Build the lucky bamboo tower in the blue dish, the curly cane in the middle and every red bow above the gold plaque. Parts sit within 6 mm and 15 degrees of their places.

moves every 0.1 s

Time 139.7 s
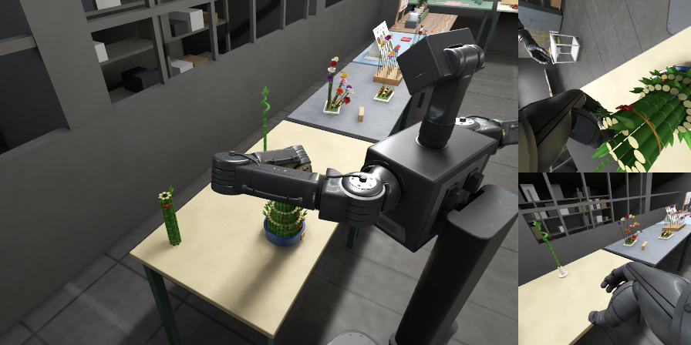C537 R641682533424564499499501600042t513512605i517566605m503567605r489566602l477569592e712618458 L530689496456570557410468470009t513471603i518446608m504452605r489442602l476440592e480623416

L501546498
L501542498
L501536498
L501529498
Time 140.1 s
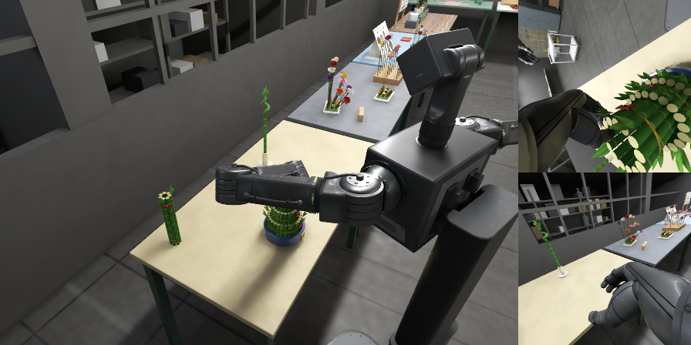C537 R641682533424564499499501600042t513512605i517566605m503567605r489566602l477569592e712617458 L530702496456569557410468470009t513471603i518446608m504452606r489442602l476440592e481632417

L500523498
L500517498
hold
hold
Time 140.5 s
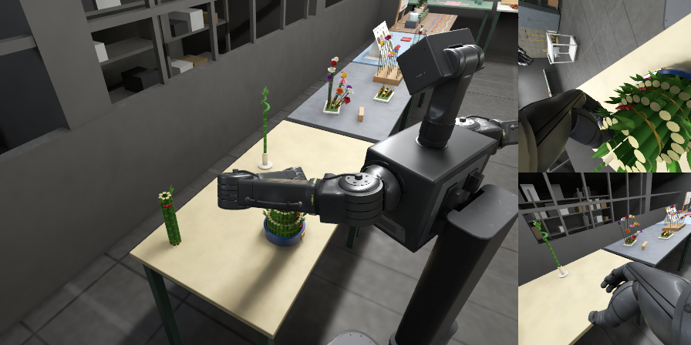C537 R641682533424564499499501600042t513512605i517566605m503567605r489566602l477569592e712618458 L530707496456569557410468470009t513471603i518446608m504452605r489442602l476440592e482637417

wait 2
L500502499t497492497i500503499m500505498
Lt501500500i500500501m500501500
Lt500501500i500499500m500499500r500499500l500499500
Lt499501500i500498500m500498500r500498500l500498500
Lt499501500i500498500m500497500r500497500l500497500
Lt499502500i500497500m500497500r500496500l500496500
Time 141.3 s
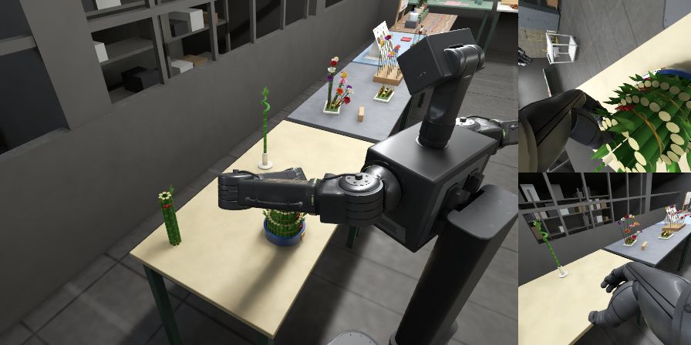C537 R641682533424564499499501600042t513512605i517566605m503567605r489566602l477569592e712618458 L530708496456569557410468470014t513473604i518444608m503449606r489439602l476437592e482637417

Lt499510500i499491498m500489499r500491500l501493500
L500500499t499516501i499487498m500485500r500487500l500487500
Li500490498m500487500r500489500
Lt500508500i500496499r500495500l500495500
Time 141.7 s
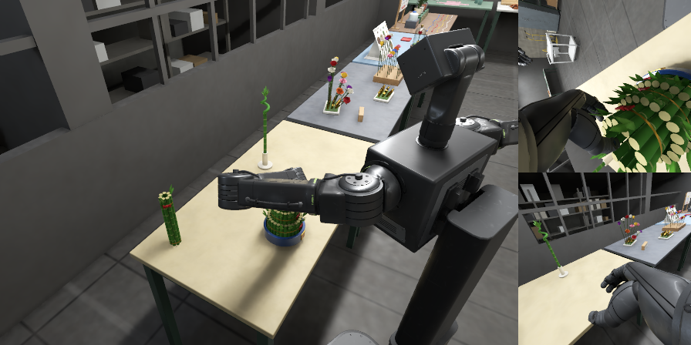C537 R641682533424564499499501600042t513512605i517566605m503567605r489566602l477569592e712618458 L530707496456569557410468470041t512488605i518432606m503435606r489427602l476424591e482637417

Lt500501500r500501500l501501500
Lr500503500l500501500
Lr500504500l500503500
Lr500504500l500504499
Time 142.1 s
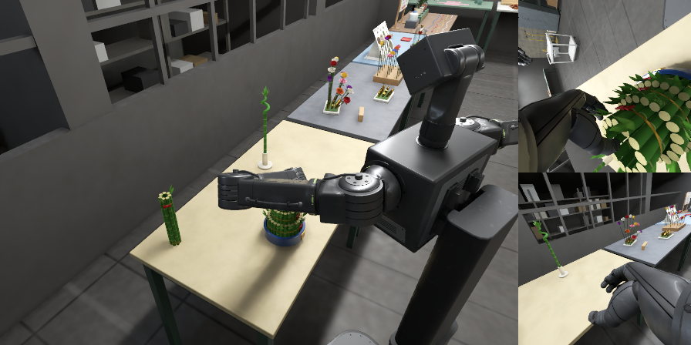C537 R641682533424564499499501600042t513512605i517566605m503567605r489566602l477569592e712618458 L530707496456569557410468470042t512488604i518433605m503434606r489430602l477429593e482637417

L500494499r500504500l500506500
L500483499t500501500l500502499
L500469499i500501500
L499457499499499500500
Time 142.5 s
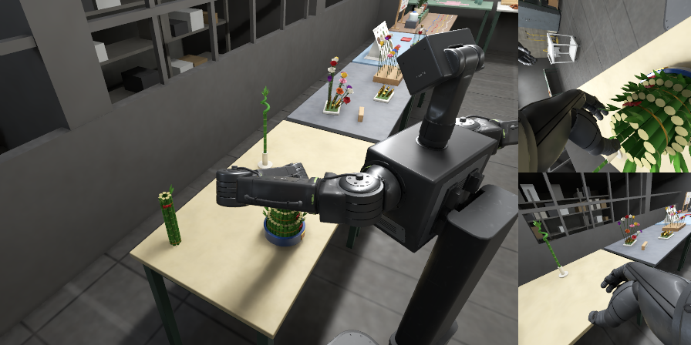C537 R641682533424564499499501600042t513512605i517566605m503567605r489566602l477569592e712618458 L530701496456569557410468470042t512488604i518433605m503434606r489433602l477432592e481634416

L494453499498495499500
L487456499495488497500
L479463498492482496500
L472470498490478495500e496473496
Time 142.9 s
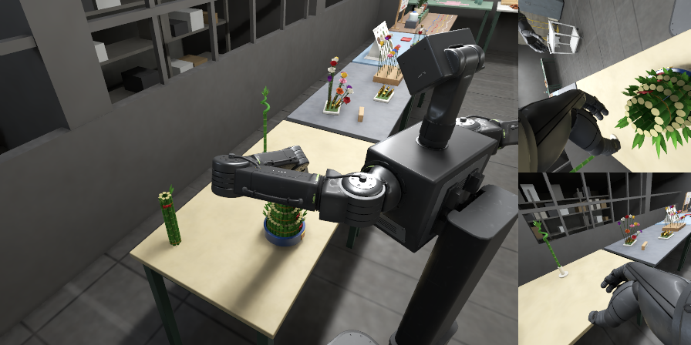C537 R641682533423564499499501600042t513512605i517566605m503567605r489566602l477569592e712618458 L525688495451574547414469460042t512488604i518434605m503433606r489433602l477432592e480624415

L468476497490476494500e498475495
L467480498491476493500
L467482498491476492500
L467483498492476492500
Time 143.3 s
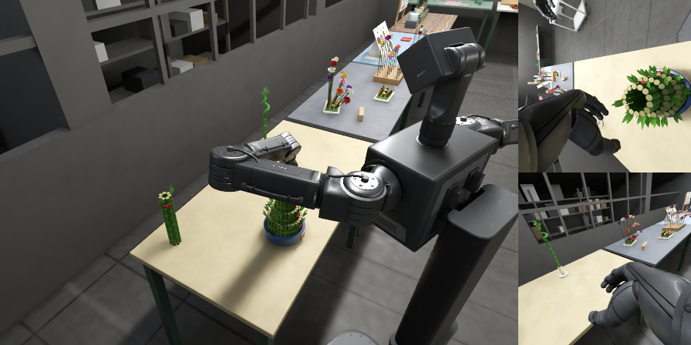C537 R641682533424564499499501600042t513512605i517566605m503567605r489566602l477569592e712618458 L515681495448581526424470442042t512488604i518434605m503433606r489433602l477432592e479617414

L467484497492476492500
L467485497493476491500
L468486497493476490500
L468487497494476490500
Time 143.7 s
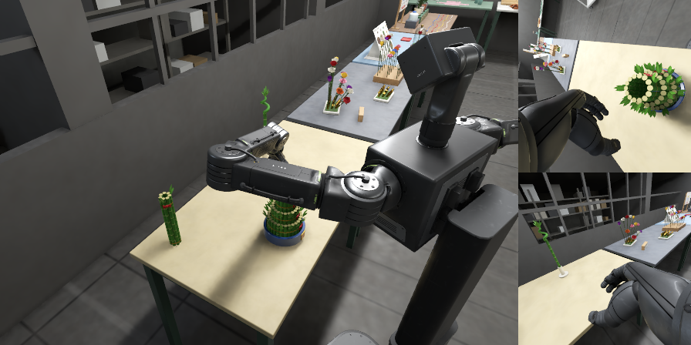C537 R641682533424564499499501600042t513512605i517566605m503567605r489566602l477569592e712617458 L504677493452588505439471426042t512488604i518434605m503433606r489433602l477432592e478615411

L468489497495476490500
L468490497496476490500
L468491497496476490500
L468492497497476489500
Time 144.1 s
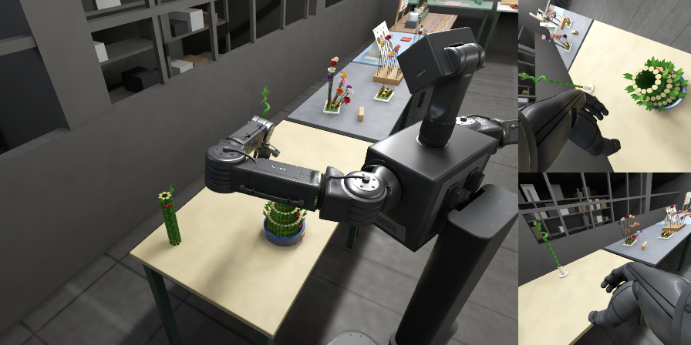C537 R641682533424564499499501600042t513512605i517566605m503567605r489566602l477569592e712617458 L495673492463592489457473414042t512488604i518434605m503433606r489433602l477432592e477614409

L468493497498476489500
L468494496498477489500e499497494
L468495496499477489500
L468496496500476489500
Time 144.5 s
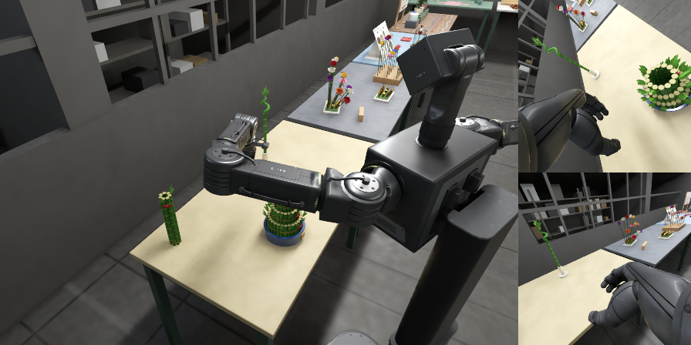C537 R641682533424565499499501600042t513512605i517566605m503567605r489566602l477569592e712618458 L485672492480596479477475406042t512488604i518434605m503433606r489433602l477432592e477614407

L468497495501476489500
L468498495502476489500
L468499495502476489500
L468499495503476489500
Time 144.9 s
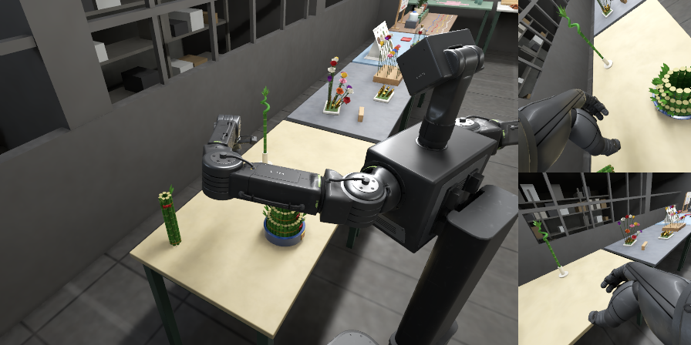C537 R641682533424564499499501600042t513512605i517566605m503567605r489566602l477569592e712618458 L475671490498597477500477403042t512488604i518434605m503433606r489433602l477432592e476615404

L468500495504476489500
L468500494505476490500
L468501494505476490500
L468501493506476490500
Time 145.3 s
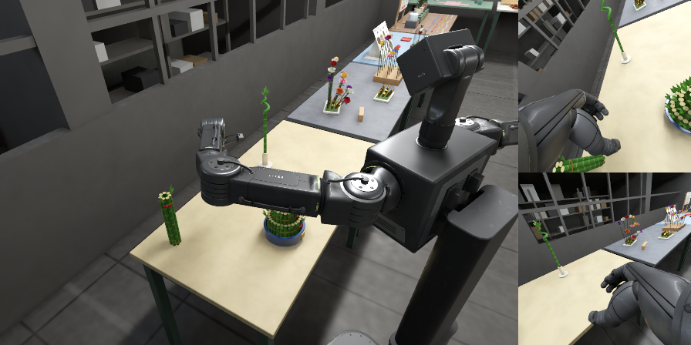C537 R641682533424564499499501600042t513512605i517566605m503567605r489566602l477569592e712618458 L466671489515598484523481405042t512488604i518434605m503433606r489433602l477432592e475617401

L468501493507476491500
L468501493507477491500e499502488
L468501493508476492500
L468501493508476492500
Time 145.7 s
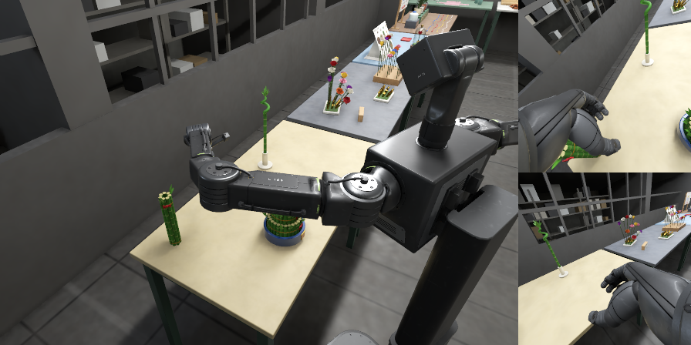C537 R641682533424564499499501600042t513512605i517566605m503567605r489566602l477569592e712618458 L456671488527596497545484412042t512488604i518434605m503433606r489433602l477432592e475618398

L469502493509476493500
L468503493509476493500
L468504493510476494500
L468505492510476495500
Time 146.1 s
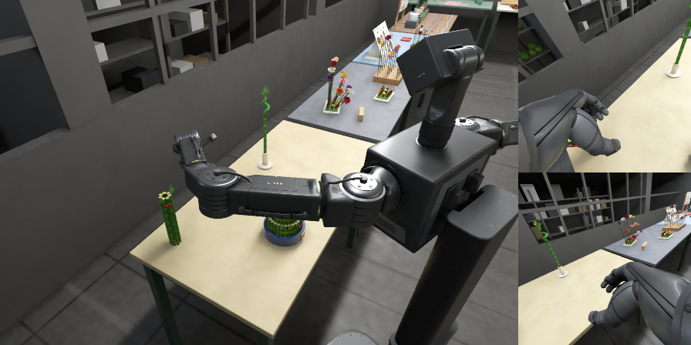C537 R641682533424564499499501600042t513512605i517566605m503567605r489566602l477569592e712618458 L446671487534593514566487426042t512488604i518434605m503433606r489433602l477432592e474620395

L468506492511476496500
L467506492511476496500
L467507492512476497500
L467508492512476497500
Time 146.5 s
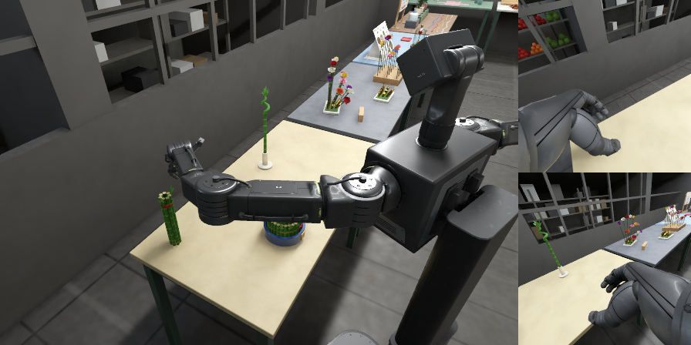C537 R641682533424564499499501600042t513512605i517566605m503567605r489566602l477569592e712618458 L435673486532589534583492444042t512488604i518434605m503433606r489433602l477432592e474622391

L466509493512476498500e500503496
L466511492512476499500
L466513492511477500500
L466514492511477500500
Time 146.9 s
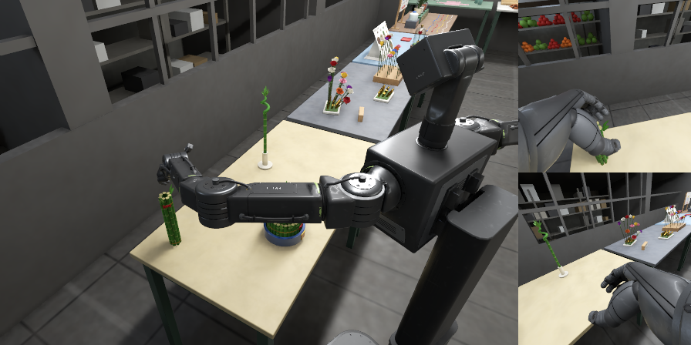C537 R641682533424564499499501600042t513512605i517566605m503567605r489566602l477569592e712618458 L424676484522583552594496467042t512488604i518434605m503433606r489433602l477432592e474624390

L468513493510479501500
L471513494509482501500
L477511496508485502500
L482509497506489502500
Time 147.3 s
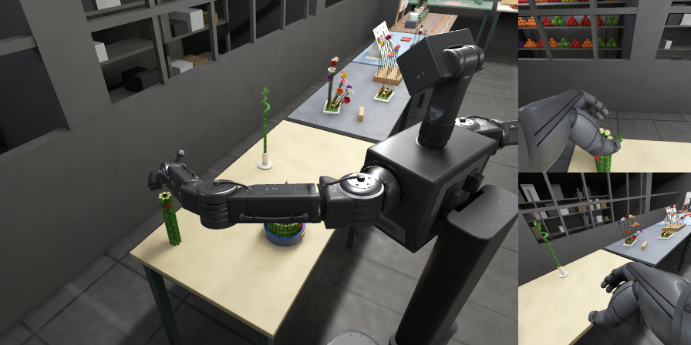C537 R641682533424564499499501600042t513512605i517566605m503567605r489566602l477569592e712618458 L414679483510577563599499485042t512488604i518434605m503433606r489433602l477432592e474626392

L488506497504492501500
L493504498
hold
hold
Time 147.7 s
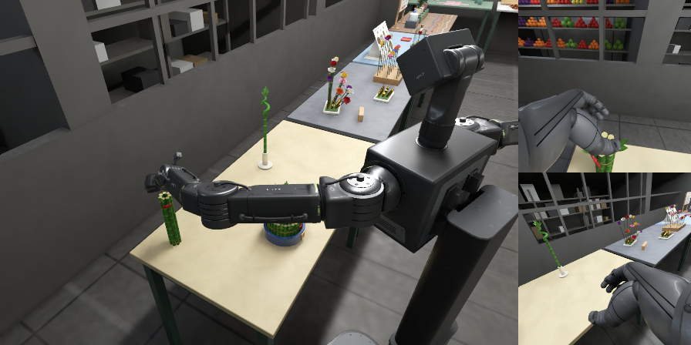C537 R641682533424564499499501600042t513512605i517566605m503567605r489566602l477569592e712618458 L412681483507575565600500490042t512488604i518434605m503433606r489433602l477432592e475628393

hold
hold
L500510500500500501500t500505500i500494500m500494500r500494500l500494500
L500519501t500508500i500492500m500492500r500492500
L500527501
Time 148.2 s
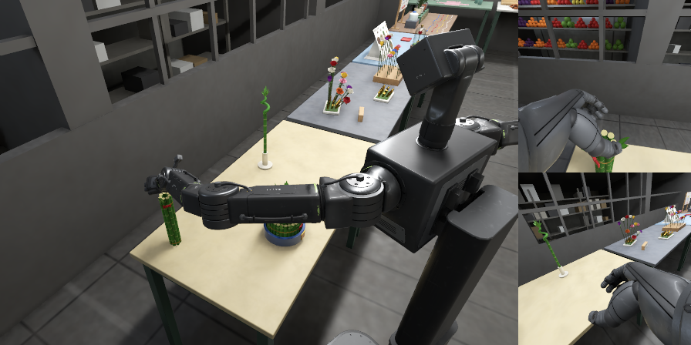C537 R641682533424564499499501600042t513512605i517566605m503567605r489566602l477569592e712618458 L412684483506576565600500490053t512494605i518428605m503427606r489427602l477426592e475629394

L499530500l500497499
L500529500
L500527499e504511510
L500524499e503509511
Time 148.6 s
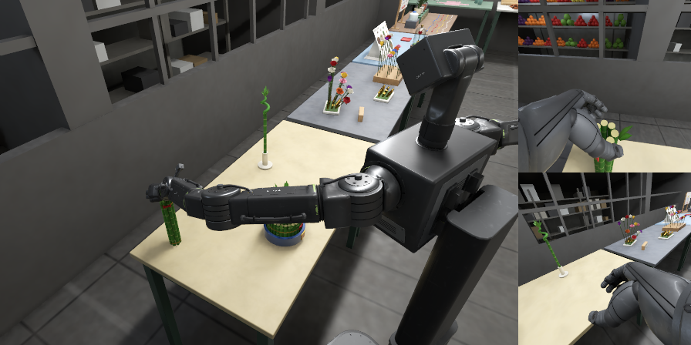C537 R641682533424564499499501600042t513512605i517566605m503567605r489566602l477569592e712618458 L411693483506576565600500490058t512496604i518426605m503426606r489425602l477425592e476634397

L500523499
L500519499
L500515499
L500510499
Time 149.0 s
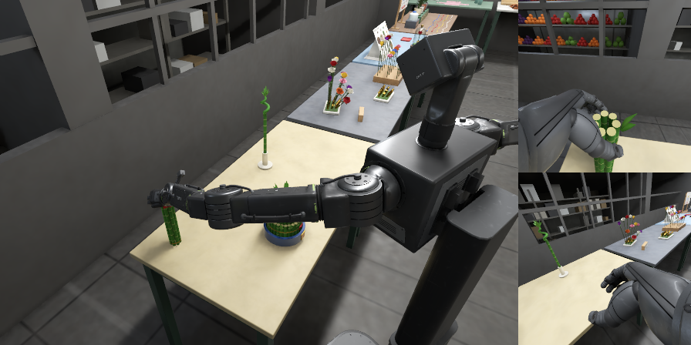C537 R641682533424564499499501600042t513512605i517566605m503567605r489566602l477569592e712618458 L411699483506576565600500490058t512496604i518426605m503426606r489425602l477425592e477636400

hold
hold
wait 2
Lt502487500i500512500m500511500
Lt502485500
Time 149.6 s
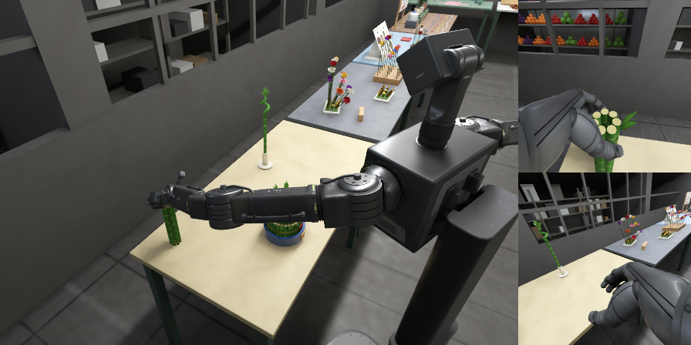C537 R641682533424564499499501600042t513512605i517566605m503567605r489566602l477569592e712618458 L411699483506576565600500490054t512494605i518428606m503428606r489425602l477425592e477637401

Li500512500m500510500
Lt502491500i500510500m500510500
Lt502486499i500510500m500510500
Lt502484498i500511499m500511499
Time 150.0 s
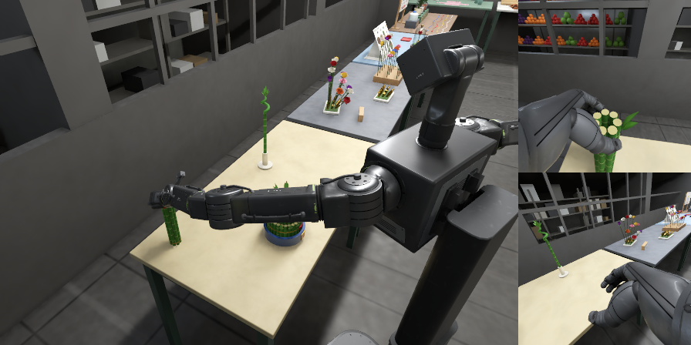C537 R641682533424564499499501600042t513512605i517566605m503567605r489566602l477569592e712618458 L411699483506576565600501490039t514488605i518438607m503436607r489425602l477425592e477637401

hold
Li500508499
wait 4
L501502500
hold
hold
hold
L501492500
L501483500
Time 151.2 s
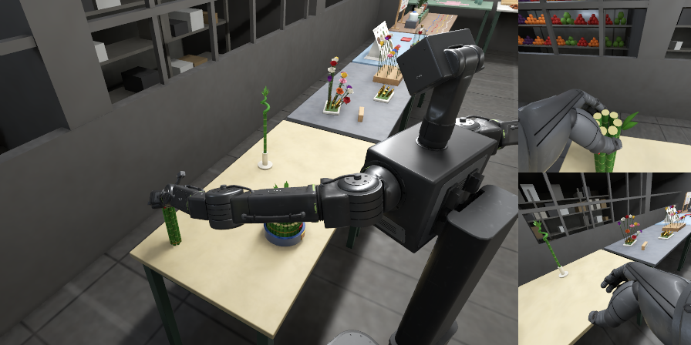C537 R641682533424564499499501600042t513512605i517566605m503567605r489566602l477569592e712618458 L411699484506576565600501490038t514488605i519439607m503437607r489425602l477425592e477637401

L501475500
L501472499
L502475498
L501480498
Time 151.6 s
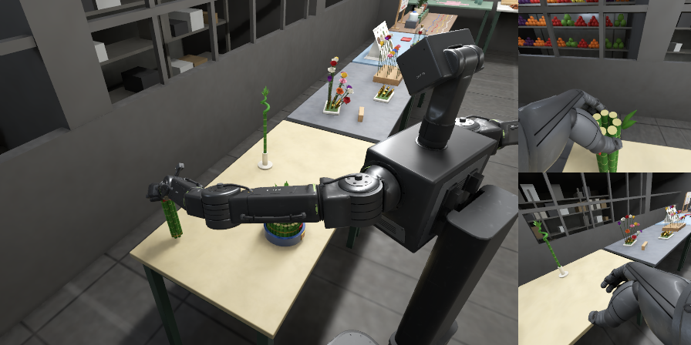C537 R641682533424564499499501600042t513512605i517566605m503567605r489566602l477569592e712618458 L411691484506576565600501490038t515488605i519439607m503437607r489425602l477425592e476633398

L501488498
hold
hold
L501499499
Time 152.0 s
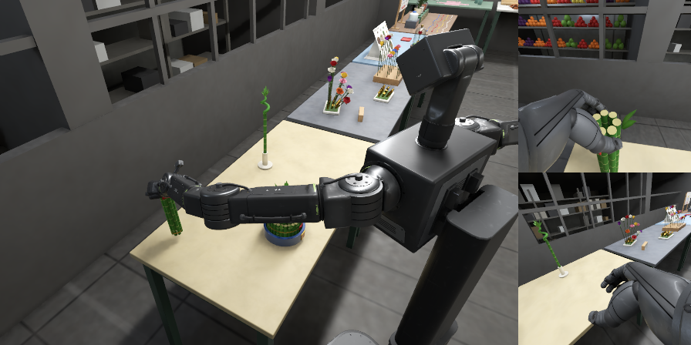C537 R641682533424564499499501600042t513512605i517566605m503567605r489566602l477569592e712618458 L411688484506576565600500490038t515488605i519439607m503437607r489425602l477425592e475632396

hold
hold
B500498502
B499494507
